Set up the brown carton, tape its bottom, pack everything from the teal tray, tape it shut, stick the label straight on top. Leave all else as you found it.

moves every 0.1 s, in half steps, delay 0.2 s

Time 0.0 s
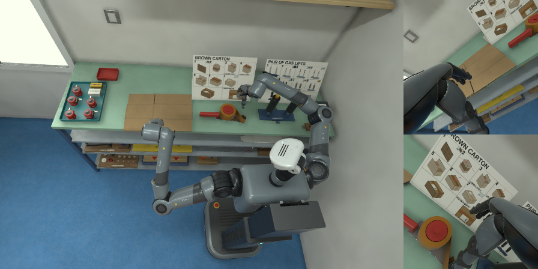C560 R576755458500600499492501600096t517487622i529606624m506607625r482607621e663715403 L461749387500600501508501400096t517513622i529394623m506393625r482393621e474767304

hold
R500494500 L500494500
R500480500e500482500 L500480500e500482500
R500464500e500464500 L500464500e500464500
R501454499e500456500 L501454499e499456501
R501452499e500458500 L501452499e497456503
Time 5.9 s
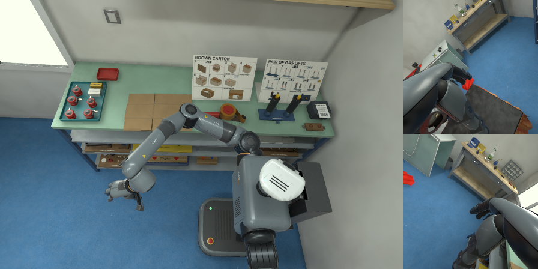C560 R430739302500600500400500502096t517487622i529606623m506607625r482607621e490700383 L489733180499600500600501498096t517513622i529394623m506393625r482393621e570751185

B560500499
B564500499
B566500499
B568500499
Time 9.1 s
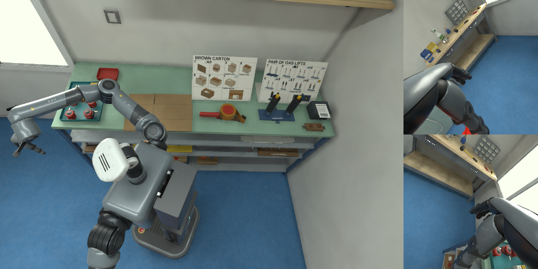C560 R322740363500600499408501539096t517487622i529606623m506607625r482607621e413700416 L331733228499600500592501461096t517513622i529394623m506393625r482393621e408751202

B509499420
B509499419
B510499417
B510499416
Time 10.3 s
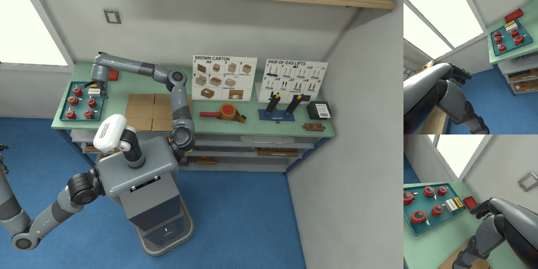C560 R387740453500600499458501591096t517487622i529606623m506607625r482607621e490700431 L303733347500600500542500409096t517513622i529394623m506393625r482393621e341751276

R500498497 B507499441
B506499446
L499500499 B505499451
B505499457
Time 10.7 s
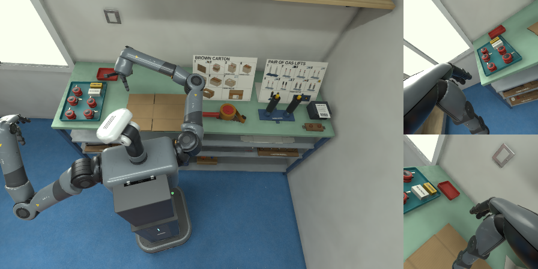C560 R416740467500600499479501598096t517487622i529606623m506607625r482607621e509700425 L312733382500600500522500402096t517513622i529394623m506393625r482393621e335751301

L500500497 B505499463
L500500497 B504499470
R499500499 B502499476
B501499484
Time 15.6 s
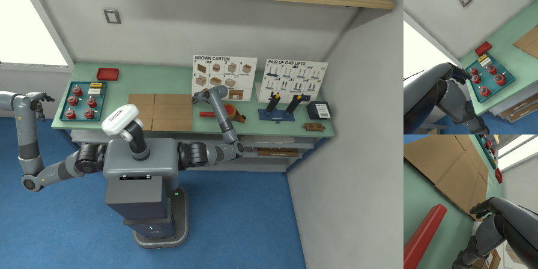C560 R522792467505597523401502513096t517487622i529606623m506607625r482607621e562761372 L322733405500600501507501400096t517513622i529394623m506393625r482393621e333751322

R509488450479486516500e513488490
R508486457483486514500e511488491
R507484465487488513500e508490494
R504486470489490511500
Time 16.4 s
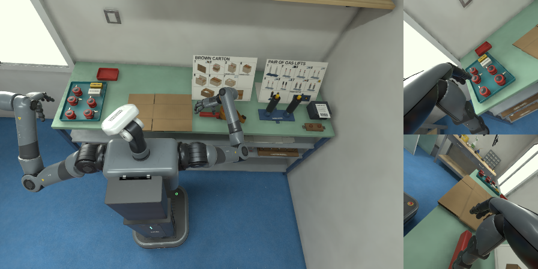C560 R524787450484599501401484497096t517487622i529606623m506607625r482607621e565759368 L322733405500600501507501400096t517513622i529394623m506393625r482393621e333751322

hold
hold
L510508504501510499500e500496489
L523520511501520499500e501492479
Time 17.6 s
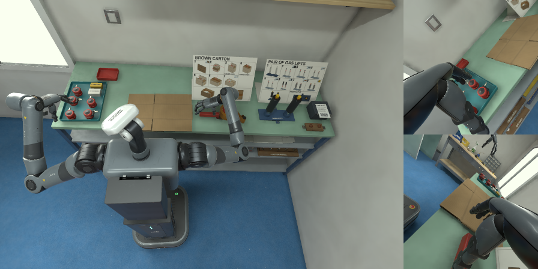C560 R524786449483599500402483496096t517487622i529606623m506607625r482607621e565758368 L336746413504600503462505408096t517513622i529394623m506393625r482393621e335755322

L540536522503536497500
L540534522504536496500
L541536521504538496500
L541538521503538497500
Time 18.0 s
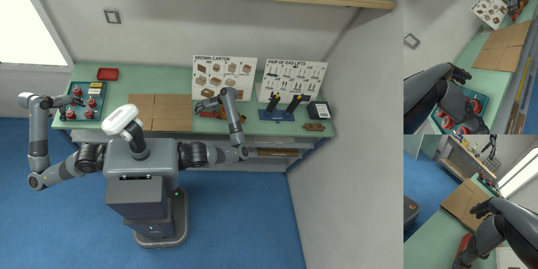C560 R524786449483599500402483496096t517487622i529606623m506607625r482607621e565758368 L345754418508600504438508422096t517513622i529394623m506393625r482393621e335757326

L540540522503536497500
L540546522504536496500
L538550521504536496500
L540550519504536499500
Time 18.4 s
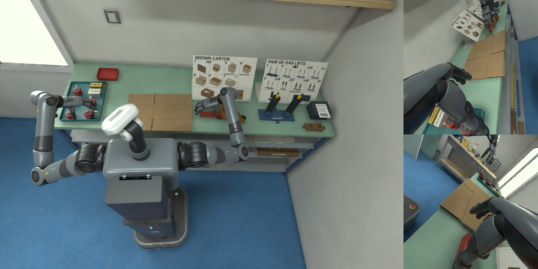C560 R524786449483599500402483496096t517487622i529606623m506607625r482607621e565758368 L355764423512599504417512446096t517513622i529394623m506393625r482393621e336759332

L541550521504536499500
L541550521504536496500
L540552522504536496500
L538550521503536497500
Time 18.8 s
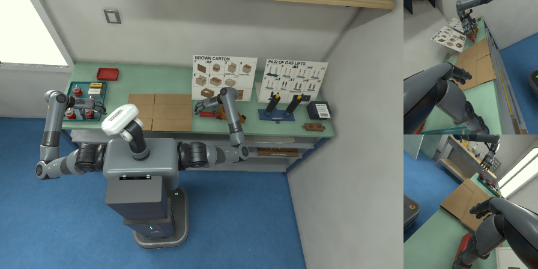C560 R524786449483599500402483496096t517487622i529606623m506607625r482607621e565758368 L363774427514599503406514469096t517513622i529394623m506393625r482393621e337761340

L533542518503530497500
L526532514503522497500
L514516505503512500500
L504504501
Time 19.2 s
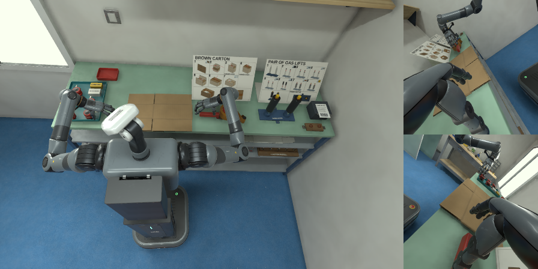C560 R524786449483599500402483496096t517487622i529606623m506607625r482607621e565758368 L371785432518598500402518493096t517513622i529394623m506393625r482393621e340763349

L500500500500500500500
hold
Rt512505502
Rt517512502
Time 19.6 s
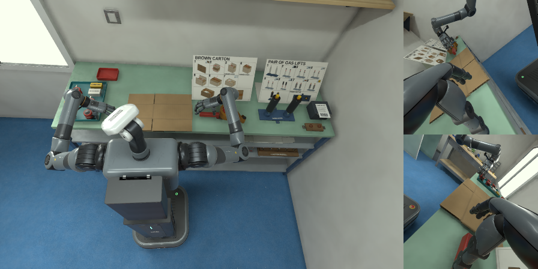C560 R524786449483599500402483496096t517487622i529606623m506607625r482607621e565758368 L372786432517598501402517497096t517513622i529394623m506393625r482393621e340763350

Rt518524503
Rt517522501
Rt515521498
Rt514516495
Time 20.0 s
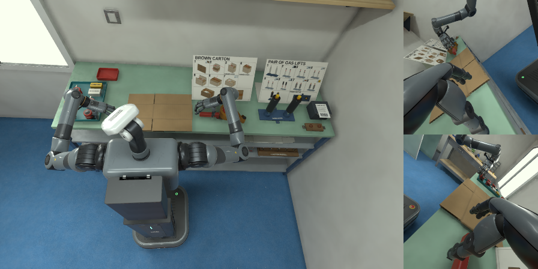C560 R524786449483599500402483496083t537507625i529606623m506607625r482607621e565758368 L372786432517598501402518497096t517513622i529394623m506393625r482393621e340763349

Rt513511495
Rt513506495
Rt513503495
Rt512502495
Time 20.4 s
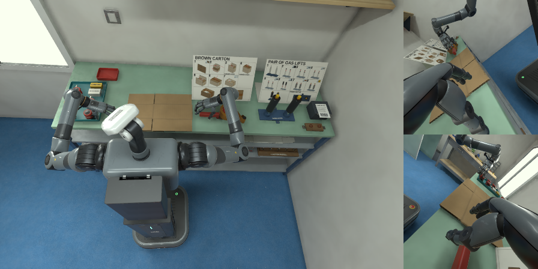C560 R524786449483599500402483496067t554523620i529606623m506607625r482607621e565758368 L372786432517598501402518497096t517513622i529394623m506393625r482393621e340763349

Rt512502494
Rt512502494
Rt512502493
Rt511502493 Lt512495502
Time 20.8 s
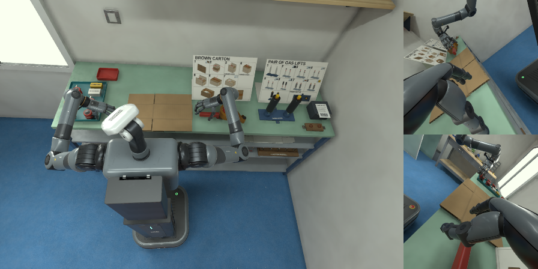C560 R524786449483599500402483496064t570525613i529606623m506607625r482607621e565758368 L372786432517598501402518497096t517513622i529394623m506393625r482393621e340763349

Rt511503492 Lt517488502
Rt511503492 Lt518476503
Rt510503492 Lt517478500
Rt510504491 Lt515479498
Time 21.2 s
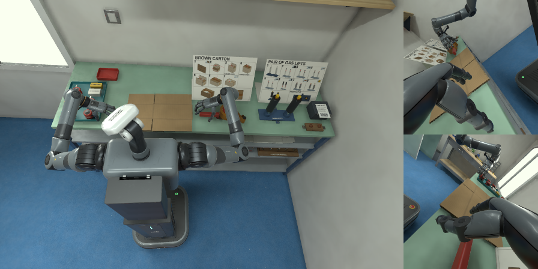C560 R524786449483599500402483496061t586529602i529606623m506607625r482607621e565758368 L372786432517598501402518497086t534497625i529394623m506393625r482393621e340763349

Rt509504491 Lt514484496
Rt508504490 Lt513489495
Rt508504490 Lt513494495
Rt507505490 Lt513497495
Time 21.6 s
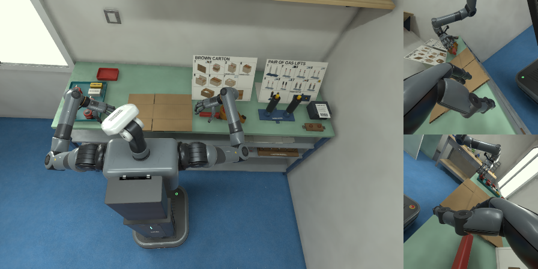C560 R524786449483599500402483496056t597534591i529606623m506607625r482607621e565758368 L372786432517598501402517497067t552478620i529394623m506393625r482393621e340763349

Rt507505490 Lt512498495
Rt506505489 Lt512498494
Rt506505489 Lt512498494
Rt505505489 Lt512498493
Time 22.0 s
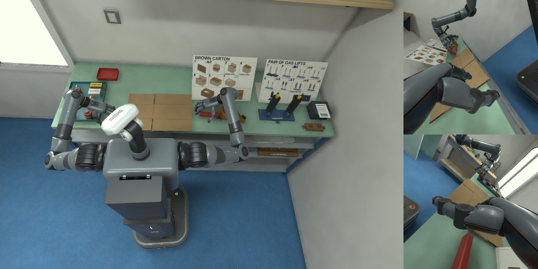C560 R524786449483599500402483496051t605539580i529606623m506607625r482607621e565758368 L372786432517598501402517497065t566475615i529394623m506393625r482393621e340763349

R500502500t505506489 L500502500t511498493
R501520501t504506488 L500520500t511497492
R503540500t503506488 L501540499t511497492
R503552500499502501500t502505490 L503552500t510497492
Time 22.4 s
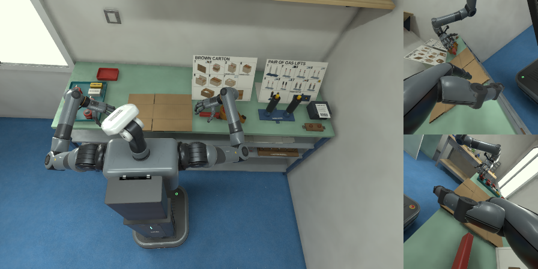C560 R524788449483599500402483496044t611546565i529606623m506607625r482607621e565759368 L372788432517598501402517497062t580472606i529394623m506393625r482393621e340764349

R501556501 L503556500t510496491
R500554500 L501552499t509496491
R500548500 L500546500t508496490
R500540500 L500538500t508496490
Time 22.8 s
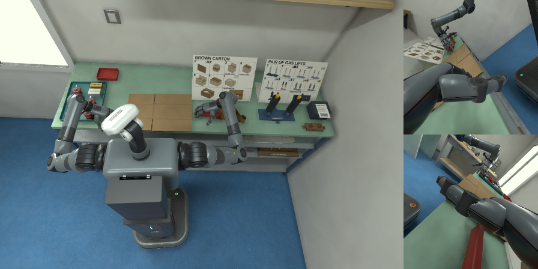C560 R525800449482598499402482497039t613551556i529606623m506607625r482607621e563762367 L373800432517598500402517496058t593468595i529394623m506393625r482393621e342767348

R500528500 L500530500t507495490
R500516500 L500516500t507495490
Lt506495489
Lt506495489
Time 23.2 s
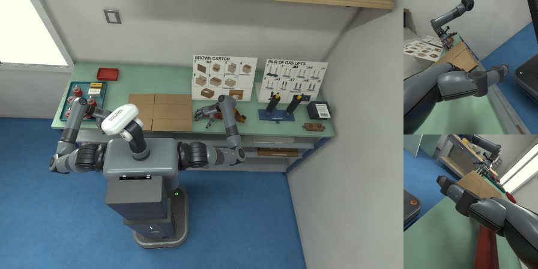C560 R525806449482598500402482497039t613551556i529606623m506608624r482607621e562764367 L372805432518598501402518496053t603462583i529394623m506391624r482393621e344768347

Lt505495489
L504506499t505494489
R489504500499500504500 L513504498499500499500t504494488
R479504499499500513500 L523502500499500496500t503494488
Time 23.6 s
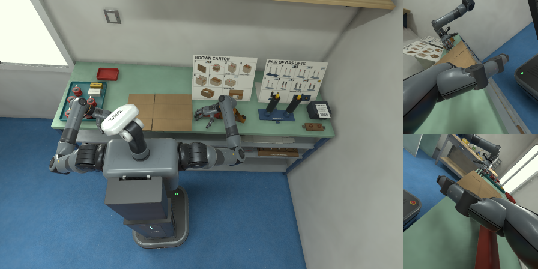C560 R525806449481598500402481497039t613551556i529606623m506608624r482607621e562764367 L373805432519598501402519496047t609456569i529394623m506391624r482393621e344768347

R480504500499500516500 L525500503500502494500t502495490
R486504500499500513500 L521500501500502494500
R492502500 L511500500
R496500499500500503500
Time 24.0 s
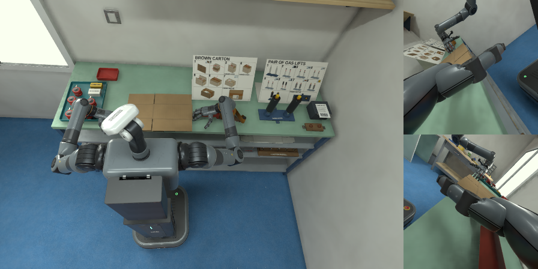C560 R520807449471596499404471498038t613551556i529606624m506605625r482607621e560767367 L378806432524597501403524497038t613449556i529395624m506394625r482393621e345770347

hold
hold
R494490500501498504500 L503502500500500497500
R492480500502498510500 L504502499500500494500
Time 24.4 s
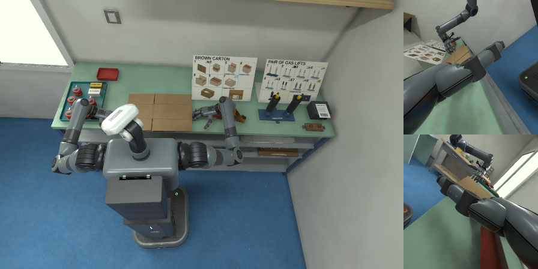C560 R520807449470595499405470498037t613551556i529605624m506605625r482607621e559767367 L378806432524597501403524497038t613449556i529395624m506395625r482394621e345770347

R487474499499498513500 L506502500500500494500
R483474497499500513500 L508502500
R479476499499500510500m500505499 L513502501i500497499m500496499
R475478497499498507500 L518502501
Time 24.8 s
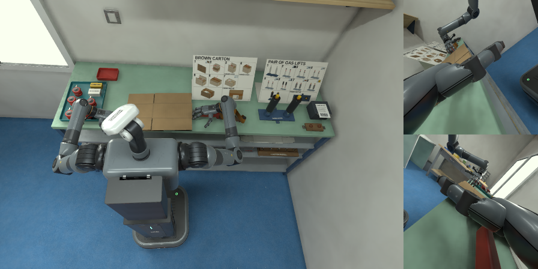C560 R519802449463593499407463498034t613551556i529602625m506602625r482604622e559767367 L378806432527596501404527497036t613449556i529397625m506397625r482395622e346771347

R469478498500496506500i501506498r499505499 L521504501i501495498
R466478498500496506500i501507498m500508499r499505499 L521504501i501494498m500494499
R465474496 L521506501
R465470496 L521506501
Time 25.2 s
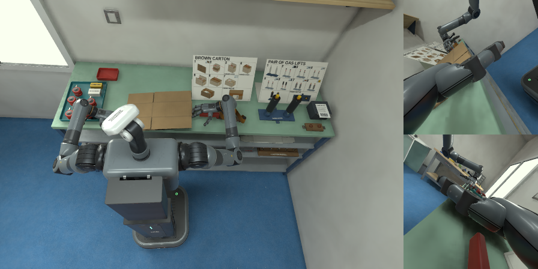C560 R517797449458591500409458499029t613551556i528597626m506597626r483599623e559767366 L379805432527596502404527496030t613449556i528403626m506402625r483401623e346771347

R467466496 L521506501
R470462496 L524508501
R470456496499496499500e510488510 L528508502499502499500
R469450498 L531508502
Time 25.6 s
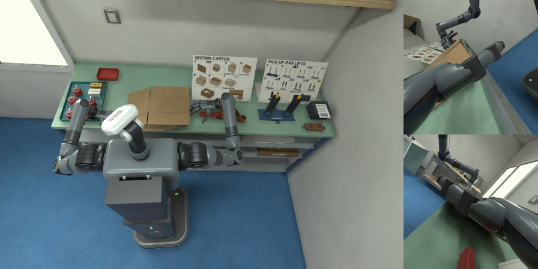C560 R513787449457590500410457499031t613551556i528599626m506598625r483601623e560766367 L380805432528596502404528496029t613449556i528404626m506403625r483402623e346771347

R469450498499496499500 L531506502
R469458498497496500500 L528506502497504500500m500491500
R477476497m500505500r500501500
Rr500498501 Li500496499m500495500
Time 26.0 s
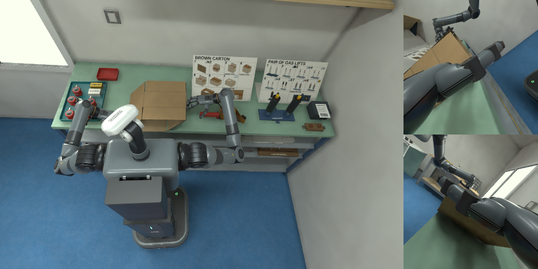C560 R507775449455589499411455498037t613551556i529606624m506603625r482607621e561764369 L384806432530596502405530496034t613449556i529399625m506399625r483399622e347773347

Rr500497501 L506500500499500501500r500496499
Rr500496501
R491504497 L508502500
R469490498500498500500 L521504501500502497500
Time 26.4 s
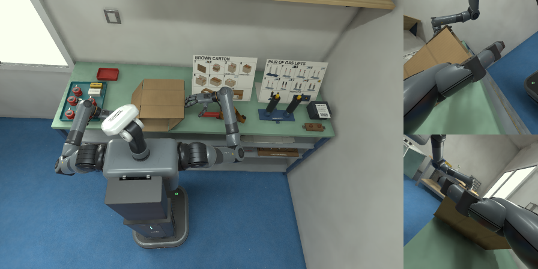C560 R507774449455589499411455498037t613551556i529606624m506603625r482607621e561764369 L384806432530596501405530496035t613449556i529397625m506398625r482398622e348773347

R442480496500498506500m500504499 L534504502500502494500
R421486495497498509500 L538504504500500494500
R411498497497498509500m500501500r501494502 L534504502500502494500i500499500
R408512497497498506500m500501500r501491502 L521504501500502494500i500498499m500496500
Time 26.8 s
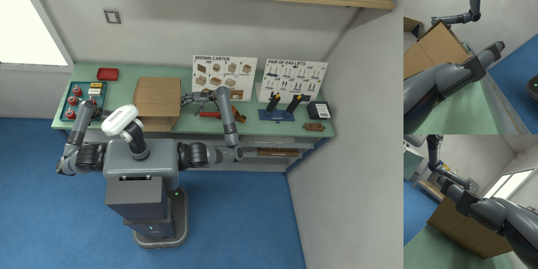C560 R496769448449586500414449498039t613551556i529607623m506606624r482610620e558766371 L389807433533594502406533496035t613449556i529396624m506399625r483400623e349774347

R411520497r501490503 L504502501r500494498
R415530498r501489503 L489502500m500496499r500496499
R418534498r500502500 L479500502m500496499
R426542495 L472498500
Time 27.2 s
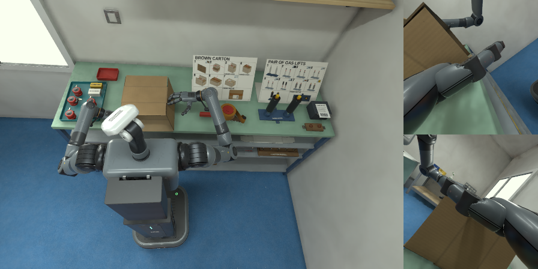C560 R477772448446584498416446498041t613551556i530611622m506606625r482602622e552771374 L390807433536593502407536497035t613449556i529398625m506396626r482394621e350775347

R435546495 L466498500
R445544496 L467498499
R456538499 L473498499
R475524500 L483498500
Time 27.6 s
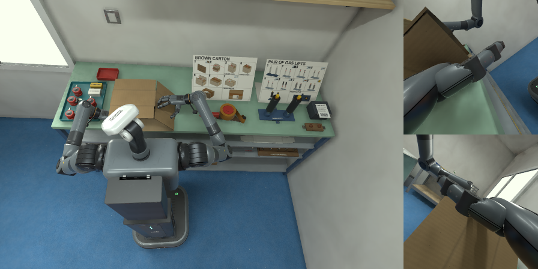C560 R462781447447585498415447498039t613551556i529606623m506607624r482607621e546774376 L383807432535594502407535497036t613449556i529398625m506395625r482393621e348773347

hold
hold
Lm500497499
R497510497500498494500 L504498501
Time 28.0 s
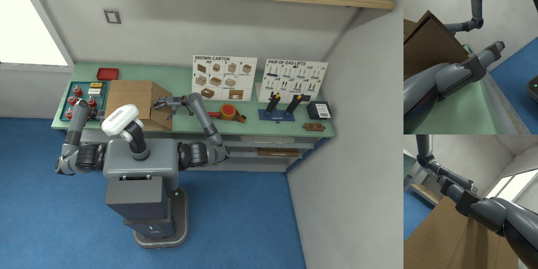C560 R459783447445583499417445498041t613551556i529606623m506611623r482607621e545775375 L381807432536593502407536497036t613449556i529398625m506396626r482393621e348773347

hold
hold
R527500498 L499488513500500494500
R559490499 L495476526500500489500
R581480503 L493470533498502487500
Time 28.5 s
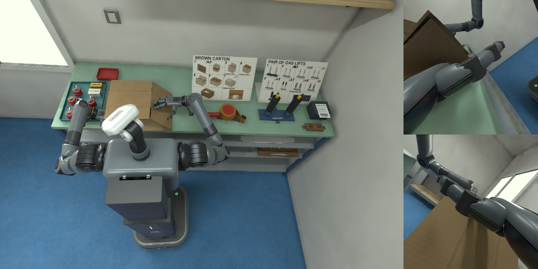C560 R461783447445584499416445498040t613551556i529606623m506609624r482607621e546775375 L380806433538593502407538496036t613449556i529398625m506395625r482393621e348773348

R592478506 L495470537500502486500
R594492516 L503474545500500486500
R592510526 L516480555501498487500
R592522534 L525482561501500487500
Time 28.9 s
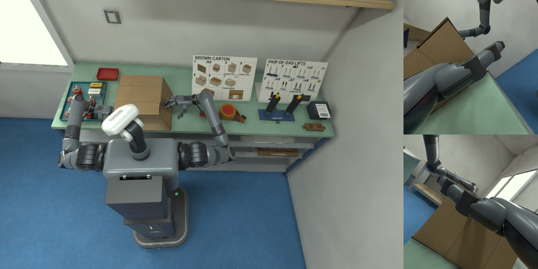C560 R483780450447585499415447497039t613551556i529606623m506607624r482607621e552772372 L381799443549587501413549497037t613449556i529398625m506393625r482393621e349772358

R588528536 L529484562500500489500
R578526534 L528486558501500490500
R565522527e507480518 L522488546500500492500
R537512514 L512492525
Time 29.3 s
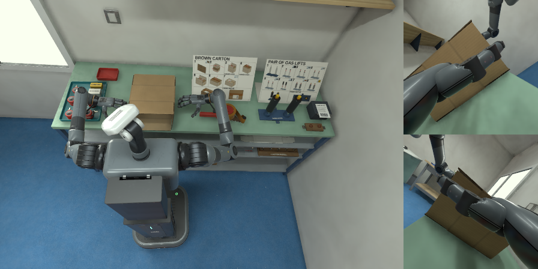C560 R501786457446584498416446497039t613551556i529606623m506607624r482607621e554768375 L387796456556583501417556497037t613449556i529398625m506393625r482393621e355769371

L503496506501498499500
L499500499
hold
hold
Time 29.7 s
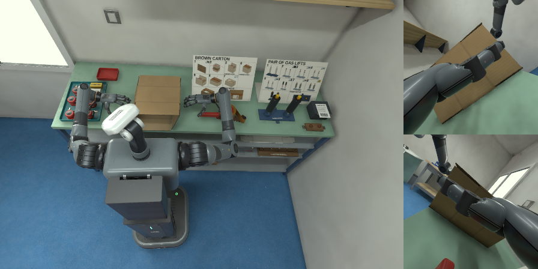C560 R504787458447585498415447497039t613551556i529606623m506607624r482607621e555767377 L388795458558582502418558497037t613449556i529398625m506393625r482393621e356768375

R501502501
hold
hold
hold
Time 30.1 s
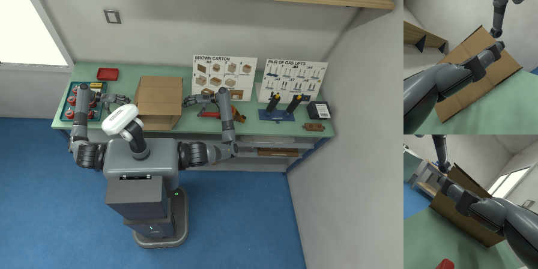C560 R504787458447585498415447497039t613551556i529606623m506607624r482607621e555767377 L388795458558582502418558497037t613449556i529398625m506393625r482393621e356768375

hold
hold
R496500507509500503500 L501496501509500503500
R492502514518498504500 L504492504518498507500
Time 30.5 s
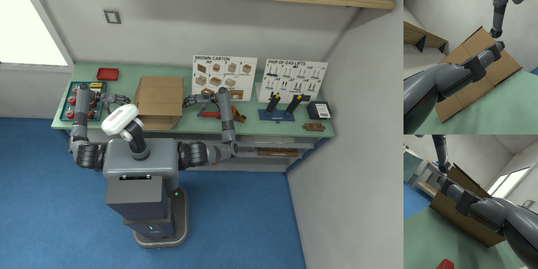C560 R504787458447585498415447497039t613551556i529606623m506607624r482607621e555767377 L388795458558582502418558497037t613449556i529398625m506393625r482393621e356768375

R489504520526498505500 L506490506527498510500
R486504526531498508500 L507488507533498509500
R483504526531498508500 L510488507533498509500
R480504523528500505500 L514490505527498510500
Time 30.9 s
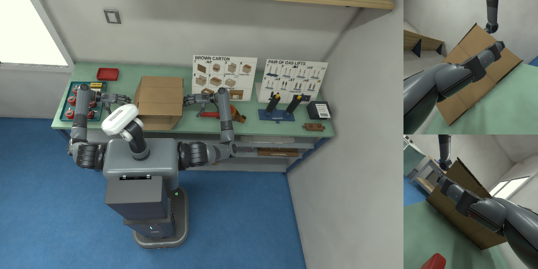C560 R501788464442580515419444484039t613551556i529606623m506607624r482607621e552769377 L389793461551583521414550508037t613449556i529398625m506393625r482393621e355770370

R473502516520500503500 L524492504518498507500
R466500506511500503500 L534496502510498501500
R466498500 L534498502
R472500498 L528500500
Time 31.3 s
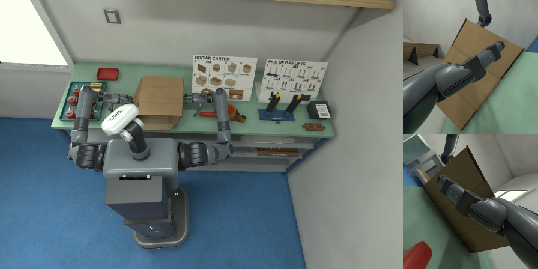C560 R496788467440576525420445477038t613551556i529606623m506605625r482607621e548771378 L393791462547582532412546512037t613449556i529398625m506394625r482393621e356773367

R479502499 L523506500
R484504499499498499500i500503499 L518510501500502503500
Ri500504499
hold
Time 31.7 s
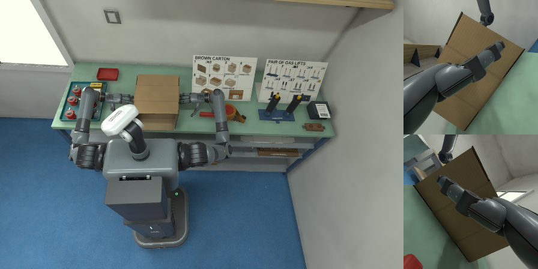C560 R493787467439575526421444477035t613551556i529602625m506603625r482604622e547772378 L395790462548581533413547512033t613449556i528401626m506398625r482395622e357774366

R487502499 L516508501496500504500
R487486499491498497500 L514492500489502503500
R486468497480498497500 L513474498480502500500
R487454493472500498500r500502499 L508456494473502499500r500495499
